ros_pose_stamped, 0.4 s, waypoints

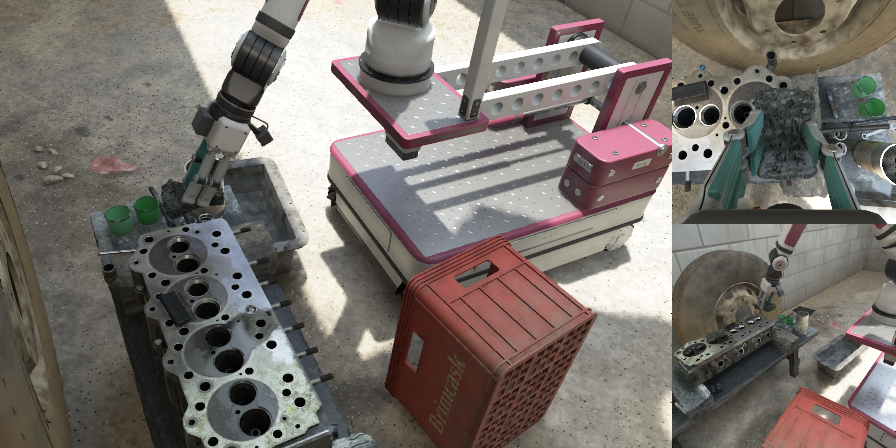R 899 235 587, 48 0 -88, -7 -100 -4, 45. Camera 1094 1075 1263, -37 -65 -66, -90 44 7
pose: {position: {x: 0.8990, y: 0.2350, z: 0.5867}, orientation: {x: -0.969, y: 0.040, z: -0.246, w: 0.009}}
gripper: {position: 0.0446}

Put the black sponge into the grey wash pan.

pose: {position: {x: 0.9094, y: 0.1646, z: 0.5887}, orientation: {x: -0.969, y: 0.040, z: -0.243, w: 0.009}}
gripper: {position: 0.0430}
